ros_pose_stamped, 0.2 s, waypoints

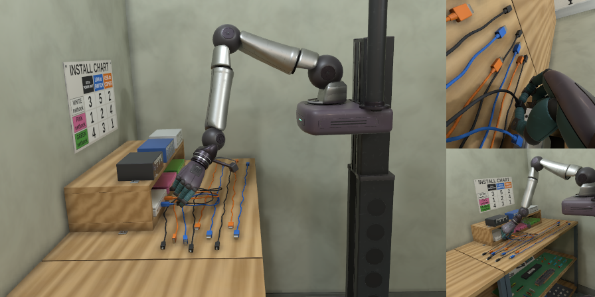R 547 248 51, 56 0 -83, 1 100 1, 2, tips 18 34 106, 18 57 108, 7 46 63, -10 43 56, -22 42 51. Base. Camera 341 1432 496, 5 -97 -22, -100 -4 -5
pose: {position: {x: 0.5468, y: 0.2477, z: 0.0509}, orientation: {x: 0.008, y: 0.957, z: 0.003, w: 0.291}}
gripper: {position: 0.0021}
thumb: {thumb_x: 0.0176, thumb_y: 0.0341, thumb_z: 0.1062}
index: {index_x: 0.0185, index_y: 0.0569, index_z: 0.1081}
middle: {middle_x: 0.0068, middle_y: 0.0455, middle_z: 0.0628}
ring: {ring_x: -0.0102, ring_y: 0.0431, ring_z: 0.0559}
little: {little_x: -0.0220, little_y: 0.0419, little_z: 0.0508}
base: {forward: 0.0000, left: 0.0000, turn_left: 0.000}

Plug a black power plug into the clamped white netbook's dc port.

pose: {position: {x: 0.5688, y: 0.2600, z: 0.0369}, orientation: {x: -0.005, y: 0.957, z: 0.006, w: 0.291}}
gripper: {position: 0.0000}
thumb: {thumb_x: 0.0186, thumb_y: 0.0411, thumb_z: 0.1032}
index: {index_x: 0.0204, index_y: 0.0490, index_z: 0.1032}
middle: {middle_x: 0.0068, middle_y: 0.0455, middle_z: 0.0630}
ring: {ring_x: -0.0107, ring_y: 0.0435, ring_z: 0.0552}
little: {little_x: -0.0213, little_y: 0.0412, little_z: 0.0511}
